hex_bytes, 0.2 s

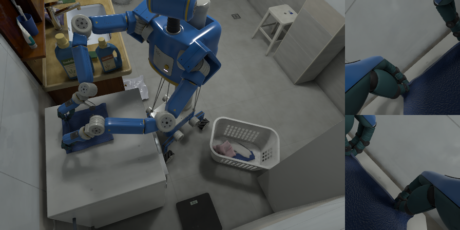R -532 1026 573, -31 93 -18, -82 -36 -44, 0, tips 16 41 125, 21 51 126, 5 49 125. L -472 1027 418, -33 93 -13, 87 36 33, 0, tips 16 -47 123, 21 -56 124, 4 -52 124. Base. Camera 1909, 4 86 51, 100 -4 0

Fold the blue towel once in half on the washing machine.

800800800800800800F6B7D96278A681698E8747EC928841800800800800800800EB37D89E78A78166D985A7FD701833800800800
